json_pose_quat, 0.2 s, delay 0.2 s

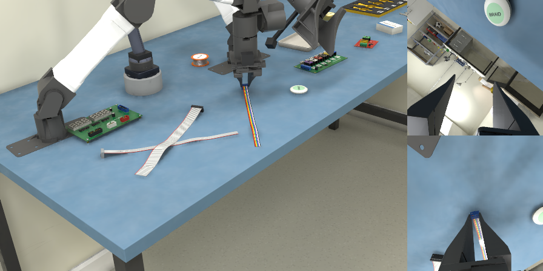R 208 171 21, -1 2 -100, 64 77 1, 16. L 347 302 109, 89 -20 -42, -2 88 -47, 75. Camera 1094 -711 563, -67 56 -49, 66 75 -6
{"right": {"position": [0.208, 0.171, 0.021], "rotation": [0.009, -0.340, -0.940, -0.007], "gripper": 0.016}, "left": {"position": [0.347, 0.302, 0.109], "rotation": [0.499, -0.135, 0.831, -0.203], "gripper": 0.075}}

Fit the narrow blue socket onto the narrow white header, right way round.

{"right": {"position": [0.203, 0.159, 0.052], "rotation": [0.007, -0.320, -0.947, -0.029], "gripper": 0.006}}
